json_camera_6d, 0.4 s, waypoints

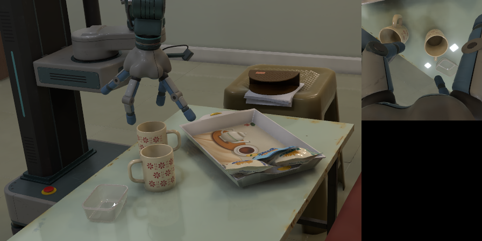R -83 -29 1456, -5 89 45, -52 36 -78, 103, tips 0 -61 157, 124 0 138, 0 61 158, -124 0 138. Camera 714, -8 -92 -38
{"arm": {"position": [-0.083, -0.029, 1.456], "rotation": [0.855, 0.267, -0.445, -0.517, 0.362, -0.776], "gripper": 0.103, "thumb": [0.000, -0.061, 0.157], "index": [0.124, 0.000, 0.138], "middle": [0.000, 0.061, 0.158], "ring": [-0.124, 0.000, 0.138]}}

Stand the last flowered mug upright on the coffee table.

{"done": true}
